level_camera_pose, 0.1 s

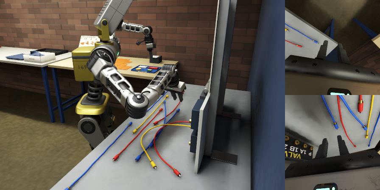R 189 468 1117, 31 87 39, -78 0 63, 29. L 63 364 1656, 14 99 0, 0 0 100, 28. Base. Camera 569, -1 37 93, 100 1 0
R547617529531587539422500563029 L516591664514599500500500600028 B500500500

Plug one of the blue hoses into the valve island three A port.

R548622536527586543415500553029
